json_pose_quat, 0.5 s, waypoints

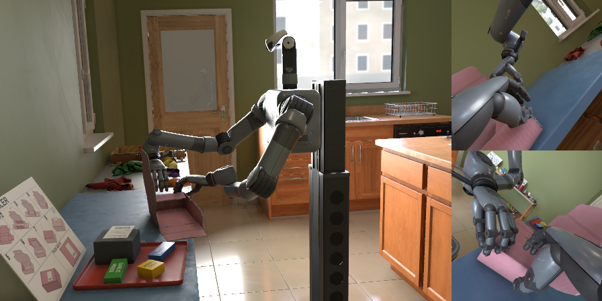R 591 -91 896, -6 23 -97, -21 95 24, 61, tips 16 8 123, 27 85 125, 6 85 125, -16 85 121. L 493 -99 857, 54 -20 -82, -76 30 -58, 17, tips 20 -48 120, 26 -79 125, 6 -85 125, -16 -87 121. Base. Camera 485 1763 1351, -9 -98 -16, -99 10 -4
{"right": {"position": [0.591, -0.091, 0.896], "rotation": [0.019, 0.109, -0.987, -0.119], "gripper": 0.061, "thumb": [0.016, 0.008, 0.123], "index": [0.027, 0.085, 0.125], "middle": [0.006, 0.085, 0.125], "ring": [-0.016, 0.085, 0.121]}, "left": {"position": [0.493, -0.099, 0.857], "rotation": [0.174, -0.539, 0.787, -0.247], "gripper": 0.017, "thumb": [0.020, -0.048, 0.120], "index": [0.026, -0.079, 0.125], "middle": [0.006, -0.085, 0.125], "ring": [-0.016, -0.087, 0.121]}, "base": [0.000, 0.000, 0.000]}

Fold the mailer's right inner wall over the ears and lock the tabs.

{"right": {"position": [0.592, -0.083, 0.862], "rotation": [0.018, 0.107, -0.987, -0.119], "gripper": 0.060, "middle": [0.006, 0.085, 0.124]}, "left": {"position": [0.495, -0.097, 0.847], "rotation": [0.161, -0.545, 0.788, -0.238], "gripper": 0.003, "thumb": [0.022, -0.057, 0.115], "middle": [0.006, -0.079, 0.124], "ring": [-0.015, -0.076, 0.121]}}
